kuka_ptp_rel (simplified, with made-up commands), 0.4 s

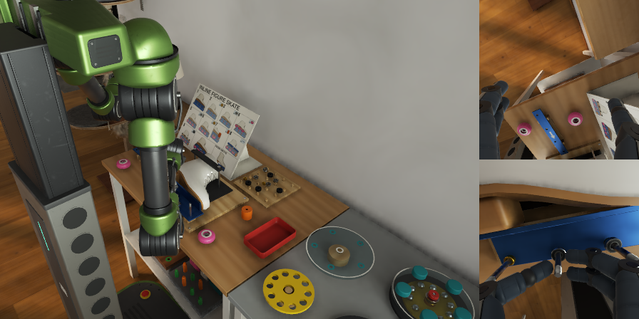R joints -49 -18 125 20 -73 148, 265 43 75, 0 0 -100, -17 -99 0, 14, tips 0 -16 129, 12 16 131, -12 16 130. L joints 42 30 92 41 -107 121, 534 539 223, 0 -1 -100, 82 -57 0, 126, tips 0 75 145, 12 -74 147, -12 -74 147. Torso joints 660. Base. Camera -333 -908 960, 60 57 -56, 71 -71 3

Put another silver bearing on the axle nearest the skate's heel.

R: PTP_REL {A1 8.41, A2 1.56, A3 7.87, A4 2.66, A5 -10.82, A6 -0.85}
R: GRIP(20.3)
R: SET_thumb({thumb_x 0.0, thumb_y -1.2, thumb_z 0.2})
